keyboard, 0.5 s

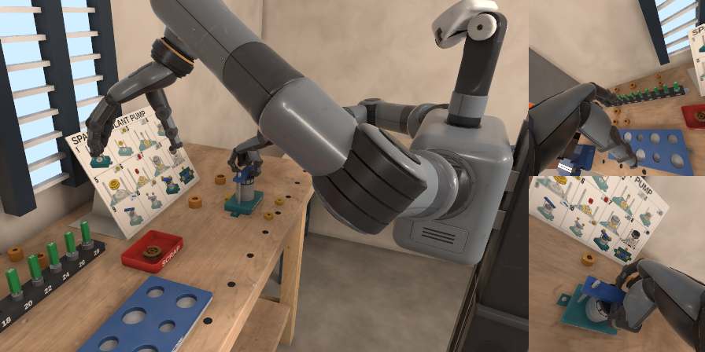R -37 485 1100, -1 100 -1, -85 0 52, 12, tips 17 26 108, 26 64 110, 6 45 64, -13 42 57. L -195 215 600, 0 100 0, 98 0 19, 96, tips 17 13 122, 29 -106 123, 6 -107 125, -18 -107 121. Base. Camera 588, 2 41 91, 100 -5 0

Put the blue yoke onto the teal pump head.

R> r7 z4 thumb -1 -10 4 index 1 12 5
